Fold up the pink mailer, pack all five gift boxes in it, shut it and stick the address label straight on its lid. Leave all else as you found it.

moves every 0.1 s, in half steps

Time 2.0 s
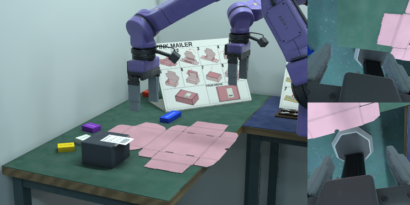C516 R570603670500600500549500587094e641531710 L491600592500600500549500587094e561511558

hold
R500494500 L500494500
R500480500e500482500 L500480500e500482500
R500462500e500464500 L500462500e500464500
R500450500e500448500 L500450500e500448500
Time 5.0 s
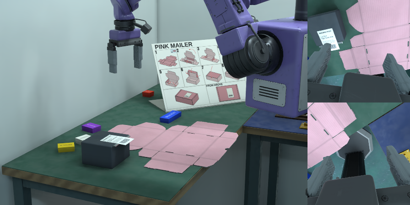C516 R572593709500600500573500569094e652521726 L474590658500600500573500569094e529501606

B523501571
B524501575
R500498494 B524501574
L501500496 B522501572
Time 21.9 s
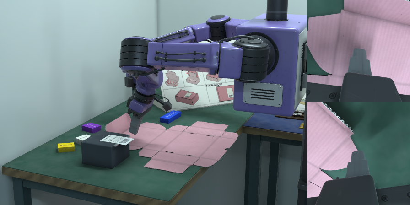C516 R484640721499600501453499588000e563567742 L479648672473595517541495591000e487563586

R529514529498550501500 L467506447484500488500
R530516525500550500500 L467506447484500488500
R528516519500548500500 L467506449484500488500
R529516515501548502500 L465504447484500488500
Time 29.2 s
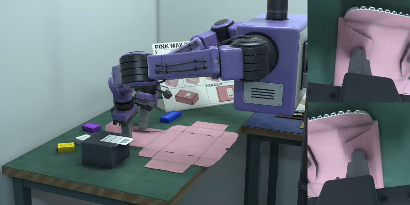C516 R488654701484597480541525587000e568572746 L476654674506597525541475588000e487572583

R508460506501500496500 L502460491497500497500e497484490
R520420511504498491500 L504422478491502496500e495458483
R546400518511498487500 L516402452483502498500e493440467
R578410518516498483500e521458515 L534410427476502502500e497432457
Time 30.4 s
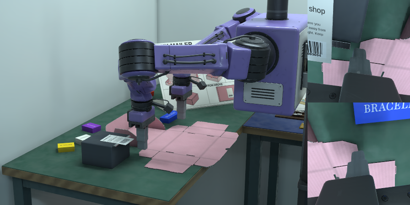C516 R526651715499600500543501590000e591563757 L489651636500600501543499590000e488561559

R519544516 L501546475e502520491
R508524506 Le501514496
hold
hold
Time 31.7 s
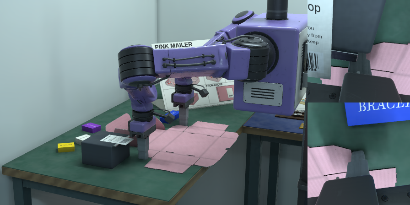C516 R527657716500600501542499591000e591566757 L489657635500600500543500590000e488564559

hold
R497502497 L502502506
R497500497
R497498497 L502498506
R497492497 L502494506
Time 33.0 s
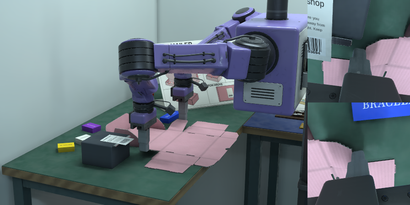C516 R527650714500600501542499591000e591562757 L490650636500600500542500591000e488560560

R489468474496500501500 L513468525501500498500
R485474469494500502500 L515474531505500496500
R481484462489500505500e491502498 L517482541511500495500
R479492454484500509500e491512496 L521492546517500493500
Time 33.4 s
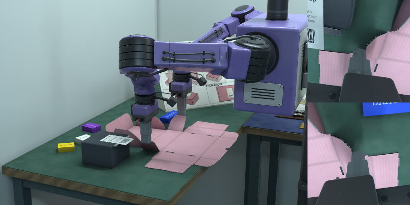C516 R525644710500600499542501591000e589560756 L492644640501600501542498591000e488558562

R476502451480500510500e491518496 L522502552518500491500
R474504451480500510500e494514500 L522504552520500490500
R477502452480500510500e496518501 L521502548522500490500
R481506453478500510500e498518501 L522504544522500490500
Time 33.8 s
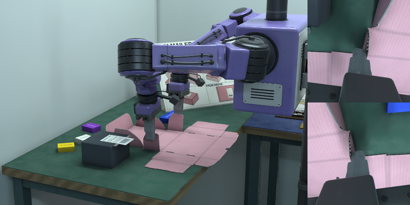C516 R521645702495599488542513590000e587563756 L496645649506599512542487590000e487561563

R482510457478500510500 L520510542522500490500
R483516459478500510500 L519516540522500490500
R482520464484500509500 L517522539519500493500
R484526465488500508500 L515526533513500494500e499532513
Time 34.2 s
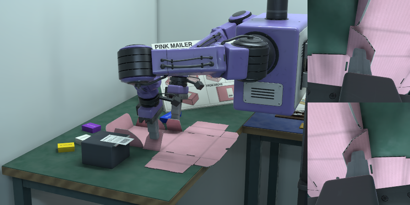C516 R518647695489597477541525588000e587566756 L499647655511597523541474588000e487565564

R488530470493500504500 L514530527
R489532476 L512532522
R493530483 L509530516
R495526489 L505524511
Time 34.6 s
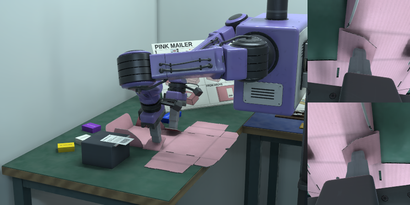C516 R516652691488596474540529587000e583568754 L501652659513596526540471587000e487569567

R496518493 L504518507
R499514496 L503512503
L501508502
hold
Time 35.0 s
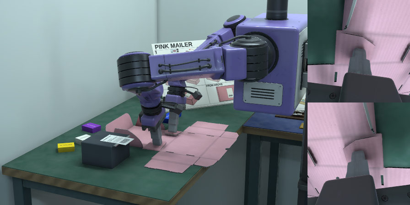C516 R515654690488596474540529587000e582569754 L501654660513596526540471587000e487570568

hold
R502496499 L500496500
R507462504503500497500e510484506 L500462494498500501500
R515424508507500496500e517464510 L502424483493500504500
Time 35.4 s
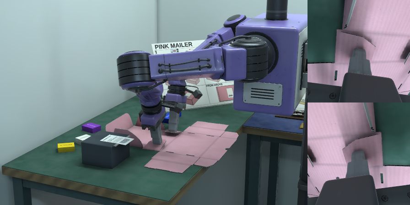C516 R516652691488596475541528587000e582569754 L501652660512596526540472587000e487569568

R531402514515500494500e524448510 L509402466486500508500e501458487
R551406519522500490500e521442507 L519406447476500511500e504426484
R573436524531500485500e518448505 L529436430469500515500e504426493
R586472528535500482500 L533472414465500516500e505436505
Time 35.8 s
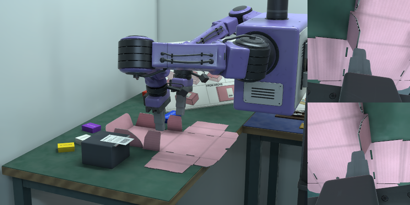C516 R524638693494599487542515590000e586560755 L504638651506599514542485590000e487559565

R595512536531500483500 L536512403468500511500e506466490
R599542544522500484500 L532542398472500505500e505494472
R596562547513500486500 L526562398482500501500e506518453
R589568546505500488500 L523570402489500497500e508532440
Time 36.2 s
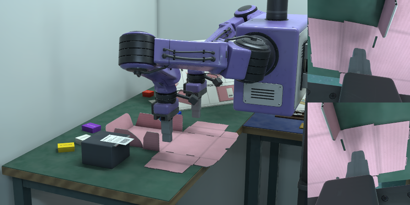C516 R540645700502600499542501591000e592560757 L509644635502600500542499591000e488556562

R576564542 L519564416
R561554533498500494500 L515554432496500495500
R539536522 L509534456
L504518478
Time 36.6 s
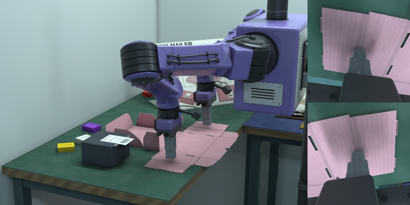C516 R549653705505600498542500591000e603564759 L511653625505600498542500591000e490561553

hold
hold
hold
hold
B496500500
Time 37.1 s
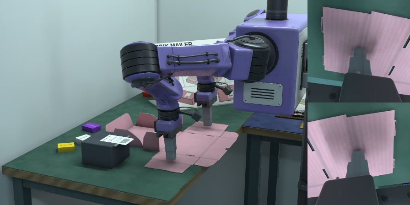C516 R550653706505600498542500591000e603565759 L511653624505600498542500591000e490561552

B483500501
B467500501
B455500499
B452500498
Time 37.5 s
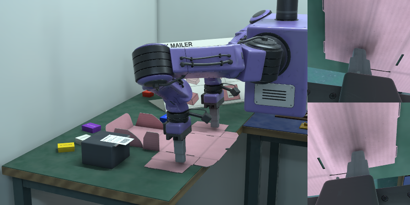C516 R559653701505600498541500591000e613565754 L521653619506600498541500591000e501561547

B458500499
L496502501 B472500499
B488500499
hold
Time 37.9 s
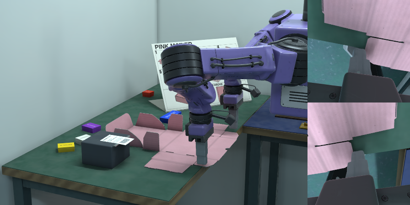C516 R572653695504600498542500591000e625565749 L534653613504600498542500591000e512561542

hold
hold
hold
hold
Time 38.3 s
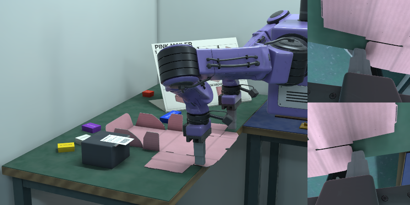C516 R571653696505600498542500591000e624565749 L533653614505600498542500591000e512561542

hold
hold
hold
hold
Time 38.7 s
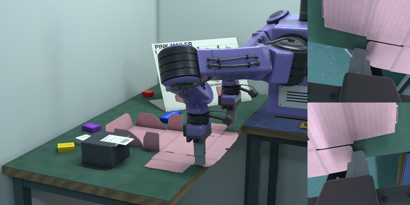C516 R571653696505600498541500591000e624565749 L533653614505600498541500591000e512561542

hold
hold
hold
R501508504500502500500 L496508501500502500500
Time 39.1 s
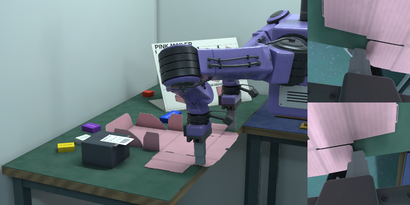C516 R571653695505600498541500591000e624565749 L533653614505600498541500591000e512561542

R504514505 L494514500
R505518505 L494518502
R502516501 L497516503500502500500
R499512498 L499512504
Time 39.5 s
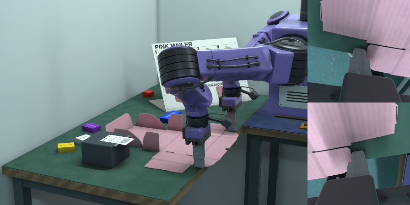C516 R571656696505600498542500591000e624566749 L533656614505600498542500591000e512562542

R496510495 L501510504
L503506503
R498504494 L504504505
R498504494
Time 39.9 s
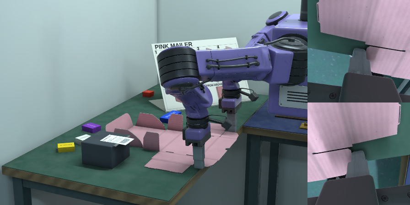C516 R571657696505600498542499591000e623566749 L533656614504600498543500590000e512563544

L504504505
R497504497
R497502497 L501502504
R497498497 L501498504
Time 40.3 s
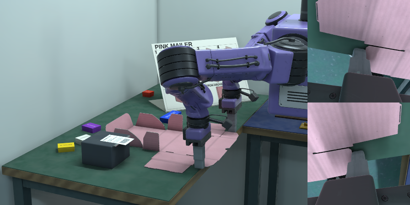C516 R571657695505600499542499591000e622566749 L533656614504600497542501591000e512563544

R497494497 L501494504
R497488497498500501500 L502488506
R498482494 L504482505
R498478494 L504478505
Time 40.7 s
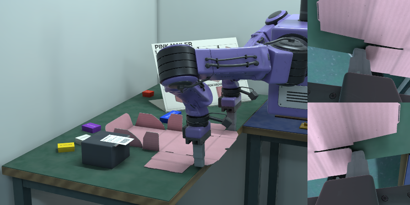C516 R571655695505600499542499591000e623565749 L533655615505600497543501591000e512562544

R498474492 L504474507
R495472491 L505472509
R494468487 L505468511e501486504
R493466483 L508466514e500486506
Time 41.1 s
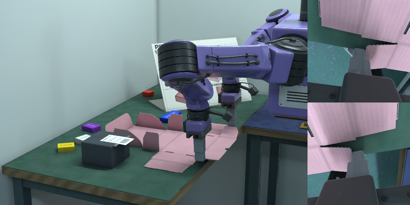C516 R570651694505600498542499591000e623563749 L533651616505600497543501591000e512559544

R490464480 L510464520e498488509
R489468476496500501500 L513468525504500499500
R486474471494500502500 L514474529506500498500
R482482464489500505500 L516482537511500495500
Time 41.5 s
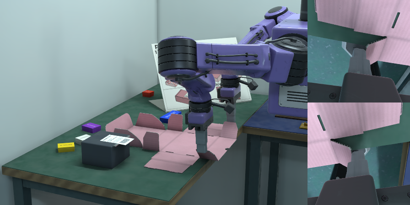C516 R569645690505600497542501591000e621561749 L535645619505600499543499591000e511557546

R480492456486500508500e487510497 L520492544514500492500
R476502451482500509500 L522500550518500491500
R476502451480500510500 L522502552520500490500
R477502452478500510500 L521502548520500490500
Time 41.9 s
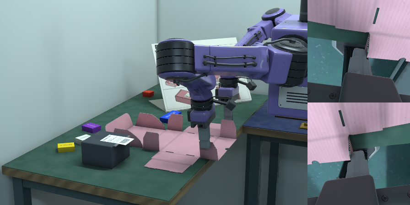C516 R565645683500599487542511590000e618562748 L539645627510599508542488590000e511559548

R479504454478500510500 L522506544522500490500
R480510458478500510500 L522510542522500490500
R481516460478500510500 L519516540522500490500e498536494
R482522464482500509500 L516522537519500493500
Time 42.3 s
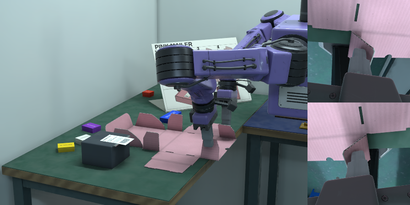C516 R562646676495597476541524588000e617564748 L542646634515597520541476588000e510562548

R485526467487500506500 L515526533513500494500
R488530470493500504500 L514530527
R489532476 L513532524
R493528483e479520493 L509530516
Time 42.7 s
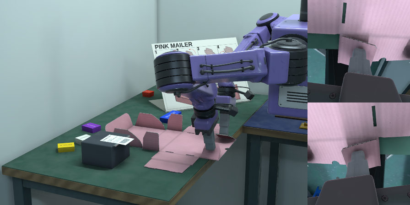C516 R559651671492596471541529587000e613567747 L544651639517596524541471587000e510567551

R495524489 L505524511
R498518492 L504518507
R499514496 L503514503
hold
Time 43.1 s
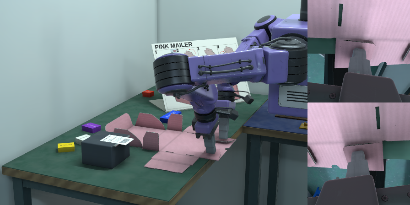C516 R559654670492596471541529587000e611569747 L545654640517596524541471587000e510569554

hold
L500502500
R504496499501500498500 L499496502502500499500e501504498
R517466495507500494500 L492466508505500503500e501490489
R539436491513500488500 L481438522512498505500e502476485
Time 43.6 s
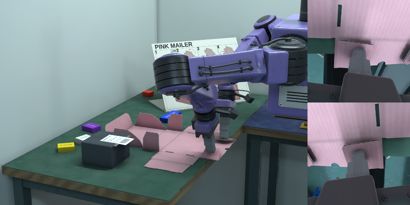C516 R560652670494596473541527587000e611569747 L544652641516595525541470586000e510569553

R570438491522498482500 L461440548516498504500e500484492
R595466497529498478500 L449468572518498499500
R585506514533498477500 L457508586517498495500
R556530532532500479500 L476538585515498494500
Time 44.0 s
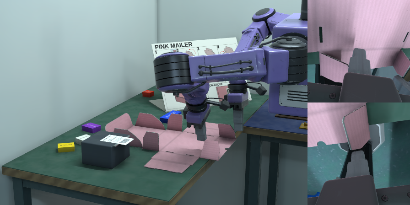C516 R573647670505599488542509590000e608562746 L538647652516592534539462584000e509568555

R528530534e479502491 L495548572511500495500
R512518522512500492500e488506495 L504544553
L508534531504500499500
L506524515
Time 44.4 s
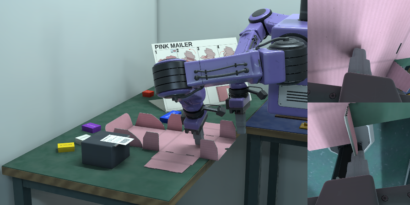C516 R576650673510599495543500590000e605563745 L538654660518591537539458582000e509574563

L503522503
L500522500
R498500501
L500518500
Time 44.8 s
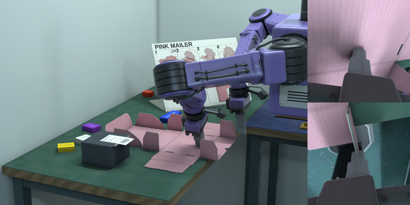C516 R576650673510599496543500591000e605563745 L538655660518591539539458582000e509575564

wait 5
R497500503
hold
hold
hold
R491502505
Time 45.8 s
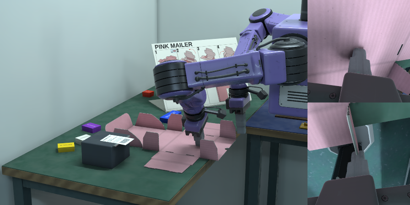C516 R576650673510599496543500591000e605563745 L538655660518591539539458582000e509575564

R486502510
R482498511
R484494509
R484486509
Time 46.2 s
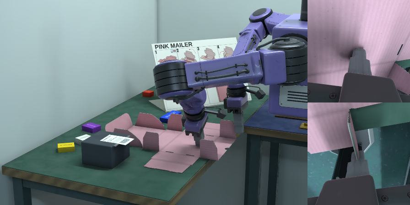C516 R574649674510599496543500591000e605562745 L538655660518591539539458582000e509575564

R480480510
R473474514
R465470518
R456470522
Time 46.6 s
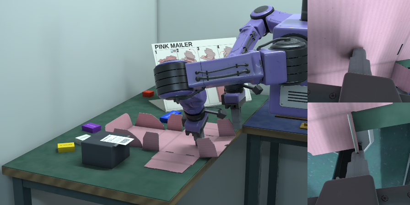C516 R572645675511599495543500590000e606560745 L538655660517591539539458582000e509575564

R452474523 L500518500
R502506499500500500500 L497504503500500500510
R515516494 L497502503500500500505
hold
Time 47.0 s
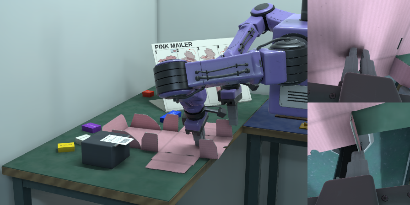C516 R570644676511599495543500590000e605558745 L538655661518590539539457582009e509574564

L494508500
hold
R504500499 L497502503500498500500
R513506501500494500500 L498496507500492500500
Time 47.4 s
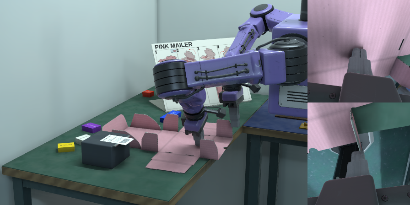C516 R570645676510599495543500591000e605558745 L538655661518591539539457582000e509574564

R521514501501488502500e512514507 L497490513500488500500
R517522502501488502500e507518504 L499492525500488500500
R509528504e503518503 L501496535
R499524504e496512499 L503506532
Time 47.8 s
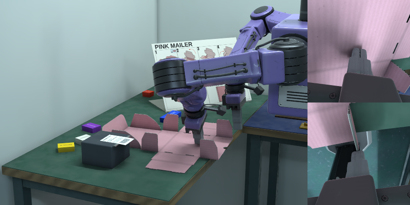C516 R573648676510599496538500593000e606560745 L537654664516591539534458584000e509574566

R497518503e496508499 L502516522
R494510502e495508497 L501524510
L501526502
L501526502
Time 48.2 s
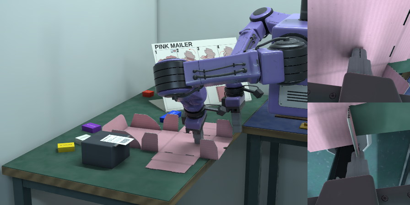C516 R572650676510599496537500593000e606562745 L538655666516590540533457584000e510575569

L501526502
L501524502498500501500
hold
hold
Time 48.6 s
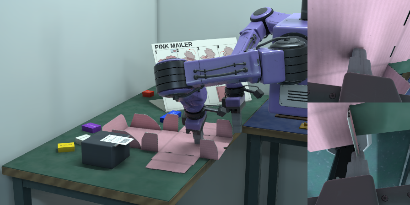C516 R573650676510599496537500593000e606562745 L538656666515590540534457584000e510575569

hold
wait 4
R492502508
R486502510
R484500511
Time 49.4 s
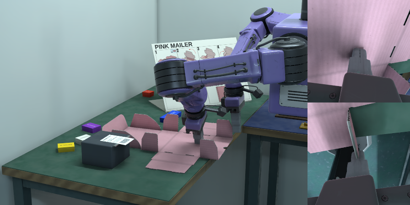C516 R572650677510599496537500593000e606562745 L538656666515590540534457584000e510575569

R486496510
R488492508
R486490508
R484488509
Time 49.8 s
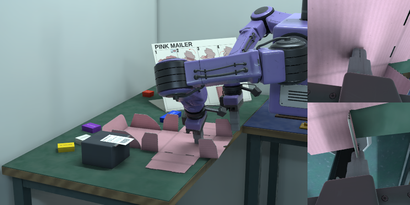C516 R571648677510599496537500593000e606561745 L538656666515590540534457584000e510575569

R480484510
R475482513
R469478515
R464478518
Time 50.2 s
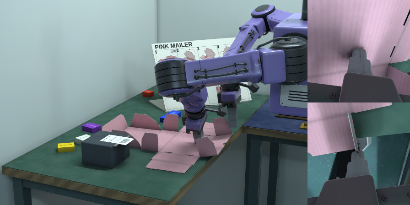C516 R569645678511599495537500593000e606559745 L538656666514590540534457584000e510575569

R458480520
R454484521e495492497
R452488521e493498496
R454492521
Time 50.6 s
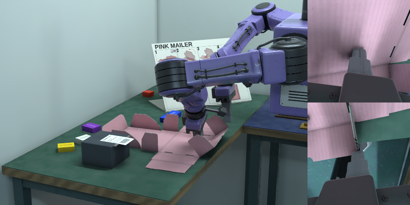C516 R563641680511599496537500593000e606557745 L538656666514590540534457584000e510575569

R456498520
R464502518
R471506516
hold
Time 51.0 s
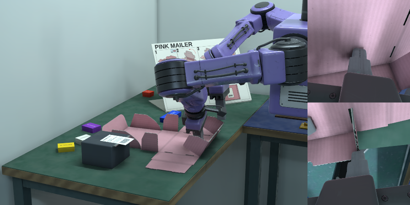C516 R559640682510599496537500593000e604556744 L538656666515590540534457584000e510575569

R488504509500498500500
R501470504500496500500
R506436500499490502500e524474506
R499428502496478507500
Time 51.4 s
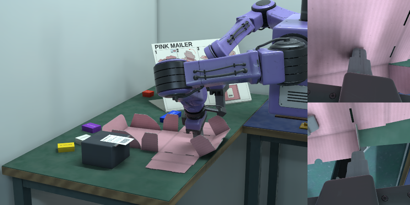C516 R559634682509600496534501594000e606554744 L538656666515590540533457584000e510575569

R485444506494466510500
R472472512492458510500
R461488515492456510540
R457498516493454512540
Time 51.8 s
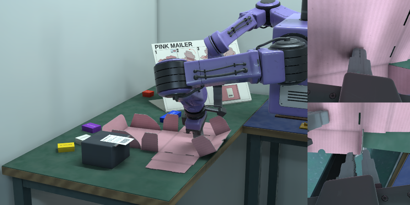C516 R555628683504600494512506599030e609553745 L538656666515590540534457584000e510575569

R457502516493454512540e503522503
R457504518492454515530
R457506518491454513500
R457506518491456513500
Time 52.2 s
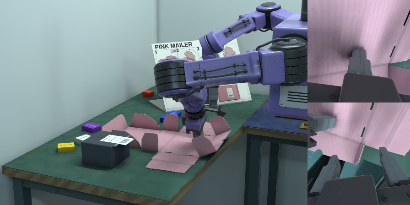C516 R548629686499599489485510598070e610556746 L538656666515590540534457584000e510575569

R457506516493456512500
R455504516494456514500
R455504516494454514500
R453506517493454512500e491522498
